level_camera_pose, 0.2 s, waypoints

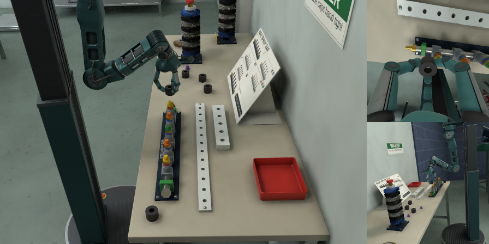R -79 733 1272, 1 100 1, -40 1 -92, 33, tips 0 -24 152, 21 12 152, -22 13 152. Base. Camera 895, -2 58 81, 100 3 0
R480683568501600501460501408033t500500500i500500500m500500500 B500500500

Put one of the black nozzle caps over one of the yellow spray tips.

R480683561500600500464500407018t500510497i487492494m513493494
